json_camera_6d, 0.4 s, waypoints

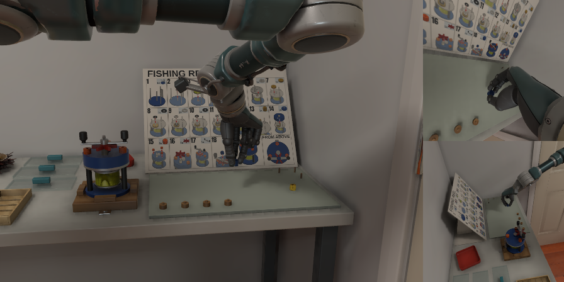R 52 40 907, -2 97 25, 47 -21 85, 9, tips 15 35 124, 24 58 125, 6 60 125, -10 42 57, -22 41 52. Base. Camera 361, 1 -97 -26
{"arm": {"position": [0.052, 0.040, 0.907], "rotation": [-0.880, -0.133, 0.456, 0.475, -0.211, 0.854], "gripper": 0.009, "thumb": [0.015, 0.035, 0.124], "index": [0.024, 0.058, 0.125], "middle": [0.006, 0.060, 0.125], "ring": [-0.010, 0.042, 0.057], "little": [-0.022, 0.041, 0.052]}, "base": [0.000, 0.000, 0.000]}

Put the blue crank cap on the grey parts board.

{"arm": {"position": [0.091, 0.094, 0.928], "rotation": [-0.849, -0.142, 0.510, 0.529, -0.211, 0.822], "gripper": 0.000, "thumb": [0.016, 0.039, 0.122], "index": [0.023, 0.055, 0.124], "middle": [0.006, 0.059, 0.124], "ring": [-0.010, 0.043, 0.057], "little": [-0.021, 0.041, 0.052]}, "base": [0.000, 0.000, 0.000]}
